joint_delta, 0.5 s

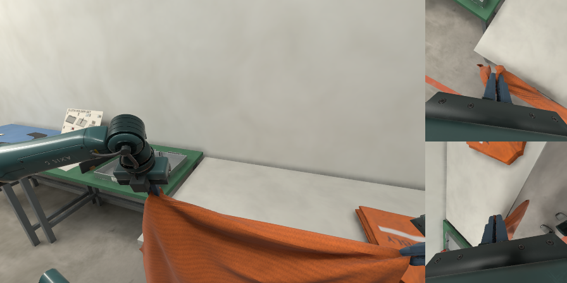R joints 108 58 -100 123 -103 66 -65, 475 -176 1110, 50 20 -84, -57 -65 -49, 4. L joints 123 84 -106 132 -99 94 75, 378 364 1120, 35 18 -92, 48 -88 1, 5. Torso joints 457. Base. Head 28 22. Camera 111 44 1423, 82 44 -38, 47 -88 0

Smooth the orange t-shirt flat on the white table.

R452485477495452482517497 L453506477491475461505502 B500500500
